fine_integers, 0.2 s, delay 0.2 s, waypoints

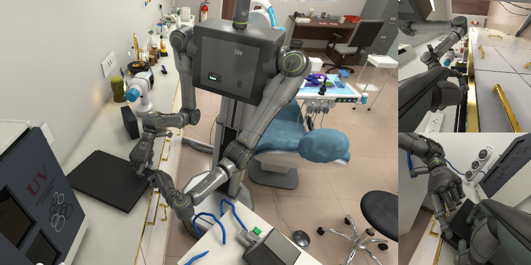R 529 -186 22, 20 5 -98, 95 23 21, 28, tips 20 24 128, 20 87 129, 7 52 88, -12 48 78, -25 46 71. L 567 -126 5, 20 -80 -57, 83 45 -34, 0, tips 39 -93 112, 31 -136 142, 6 -48 76, -12 -45 70, -26 -44 65. Camera 1031 357 868, -68 -36 -64, -50 87 4
52906,-18554,2217,18499,23620,2507,2761,1953,2404,12784,1970,8713,12904,729,5178,8835,-1181,4820,7837,-2540,4642,7082,56750,-12577,516,10271,21142,-9496,0,3867,-9302,11244,3066,-13583,14240,624,-4815,7647,-1180,-4491,7001,-2626,-4448,6470

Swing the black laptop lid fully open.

52901,-18518,1444,18473,23571,2665,2763,1980,2399,12806,1968,8717,12900,728,5107,8838,-1199,4758,7927,-2525,4642,7068,56868,-12230,-662,10608,20928,-8826,0,3858,-9297,11241,4464,-11492,14736,627,-4817,7636,-1163,-4468,7065,-2589,-4451,6485
